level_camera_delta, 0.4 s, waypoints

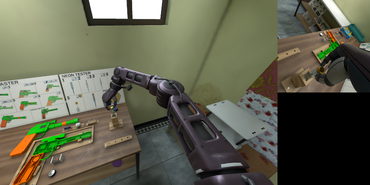R -154 386 367, 1 100 0, -77 1 -63, 10, tips 13 23 104, 13 56 106, 5 37 62, -8 33 55, -18 33 50. Base. Camera 560, 0 61 80, 100 0 0

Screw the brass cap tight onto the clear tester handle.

R501501501499503500495t500504500i500495500m500499500r500500500l500500500 B500500500
